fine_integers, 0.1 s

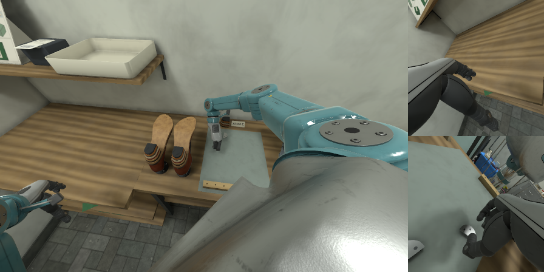R 397 -405 24, 0 0 -100, -79 61 0, 20, tips 16 22 106, 17 71 108, 6 44 75. L 482 184 187, 0 0 -100, -100 0 0, 96, tips 15 12 123, 21 -106 124, 4 -106 125. Base. Head -42 49. Camera 109 -52 627, 48 -44 -76, -67 -74 0
39715,-40543,2442,13787,-28206,-5,1981,1640,2246,10620,1678,7097,10771,627,4357,7478,48224,18353,18666,-22215,22214,0,9600,1513,1197,12310,2122,-10566,12424,411,-10619,12530,0,0,0,-7393,8593

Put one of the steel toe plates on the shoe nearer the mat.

39715,-40544,1743,13784,-28206,-6,1966,1645,2260,10615,1677,7065,10750,590,4375,7450,48225,18352,18662,-22214,22214,-1,9600,1513,1197,12310,2122,-10566,12424,411,-10619,12530,9,12,6,-7367,8588
